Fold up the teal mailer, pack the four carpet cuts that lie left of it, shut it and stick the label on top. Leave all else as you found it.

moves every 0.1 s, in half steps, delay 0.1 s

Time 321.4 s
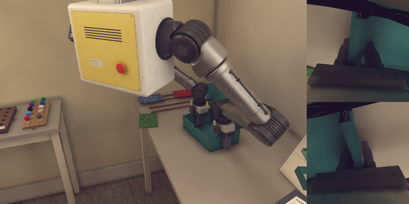C527 R570691511507599484540483410022e586625441 L547690564496600508540509409035e484599581

L490498520513500505490
L488498521
L491498519511500505490e509488499
L495498513508500504490
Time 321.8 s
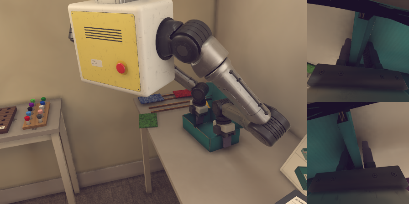C527 R570691511507599484540483410022e586625441 L546690566495599512540513409030e484598582

L497500510508500504490
L496500505
L498502504
L497506502
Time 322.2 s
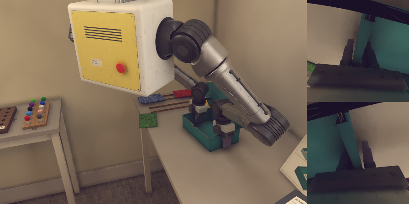C527 R570691511507599484540483410022e586625441 L546689567494599514540515409022e485597582

L497512502
R500504497 L497518502
L498526501
L497534502
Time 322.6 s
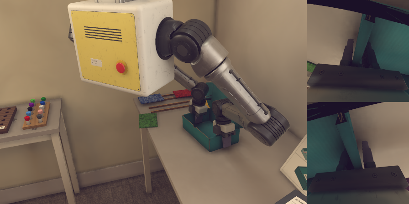C527 R570691511507599484540483410021e585625441 L546690567494599514540516410022e485597581

L496538501504500502505
L496538501
L496536501
L496522501
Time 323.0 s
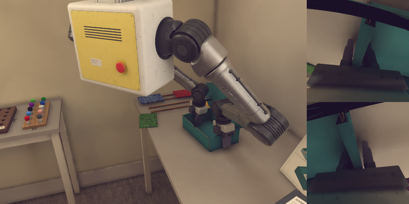C527 R570691511507599484540483410021e585624441 L546691568494599514540516410021e485598580

L496508501
L496504501
hold
hold
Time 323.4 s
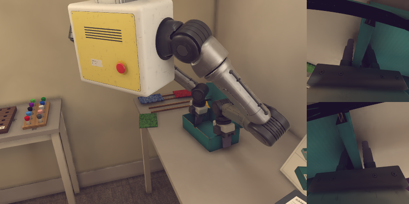C527 R570691511507599484540483410021e586625441 L546691568494599515540516410021e485598581

L497500500503500500510
L498496497503500500505
L499490498
L500488497503500500497
L500494503
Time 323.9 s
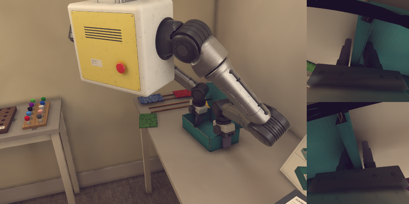C527 R570691511507599484540483410022e586625441 L546690567494599515540517410026e485598581

hold
L498504504
L498502504501500502494
hold
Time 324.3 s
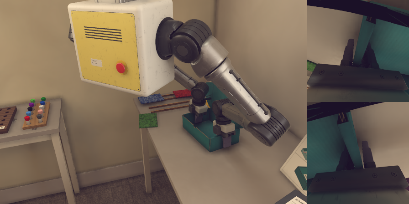C527 R571691511507599484540483410021e586625441 L546689567494599515540516410019e485597582

hold
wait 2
L499506498
L499512498
L499518498
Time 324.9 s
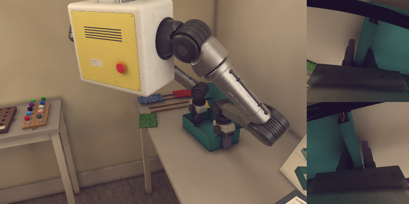C527 R570691511507598484540483410021e586625441 L546690568493599515540516410017e485598582

L499524498503502500509e510510486
L497530500
L497536500
L497534500
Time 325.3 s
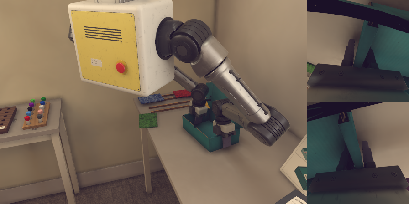C527 R570691511507599484540483410021e586625441 L546692568493599515540516410018e485598580

L497530500
L496518498
L496504498
L496502498
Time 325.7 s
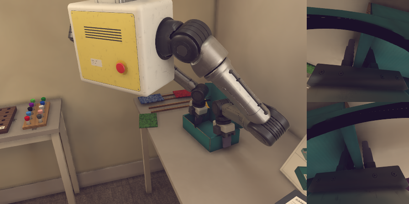C527 R570691511507599484540483410021e586625441 L546691568494599516540517410018e485598581

L499502498501500502500
L499502498
hold
R500504497500500500505 L499502498500500500510
L499502498500500500508
hold
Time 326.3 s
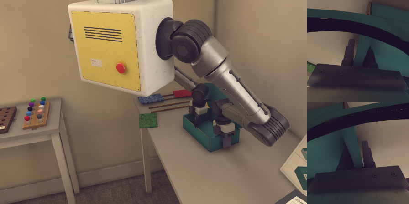C527 R570691511507599484540483410021e586625441 L546691568493599516540517410018e485598581

hold
hold
hold
R500498497501500502510 L499496498499500498510
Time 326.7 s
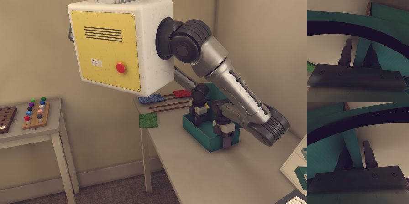C527 R570691511507599484540483410026e586625441 L546691568493599516540517410026e485598581

R499464498512500506500 L499464496488500494500
R498424501524500510510 L504424495476500490519e470454554
R501394504524500510500 L505394497476500490500e470436561
R503392500516496508513 L497390500484498492512
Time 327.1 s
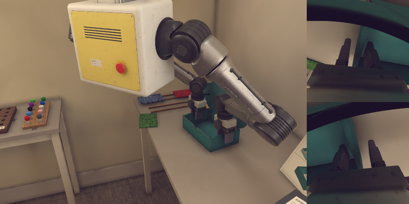C527 R570683511503600493540492409044e588621436 L546684567497600507540508409032e482594587

R504422475512472506500 L455432505492482486500
R506458447512444503516 L410484512497464478497
R506480429512432503500 L383512512497454475500
R509482430514430502516 L382514513494454475500
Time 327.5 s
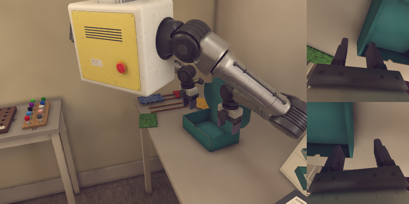C527 R571666504498600505563505423069e596609426 L534669569510599501555495417042e468585600

R511480433516430498500 L387512517491454474500e351522533
R511480433516430498516 L387512517489456474497e345524517
R510480431517428496500 L386512515489456474500e336528501
R511480436517434496500 L386512515486456473500e330524486
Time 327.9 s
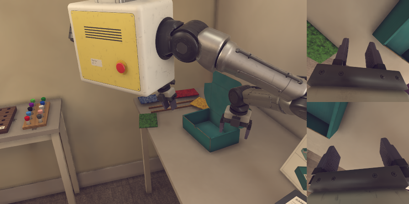C527 R573662491494599513591511459090e601588412 L512671572527596501575480437039e436590607

R505488459510460497500 L387512517483456473500e333514472
R502496486504486499500 L388512519483458473500e339504460
L386512520481460474500
L390514517479460473497
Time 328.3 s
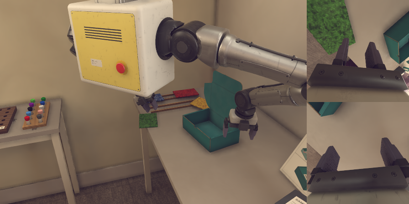C527 R575659482491598520599511490093e603573407 L485674576547588502585456470039e401594602

L402520514479466473500
L419528514482472471500
L448542513486480470496
L472550505491488474500
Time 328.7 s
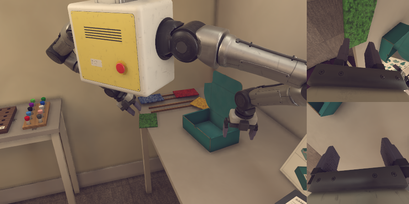C527 R575659482491598519599511490093e603573407 L466679579564577503577436498035e375591589

L490536500496494483500
R501500502 Le496512488
hold
hold
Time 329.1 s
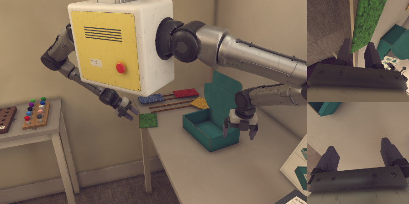C527 R575659482491598519599511490093e603574407 L464685579571571503570429503035e370597581

hold
hold
R500500500
hold
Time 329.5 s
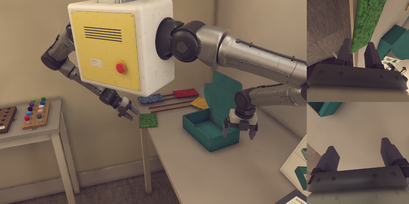C527 R575659482491598519599511490093e603574407 L464685579571571503571429503035e370597581

hold
R501500502
R501500502
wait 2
L527530503500498500500
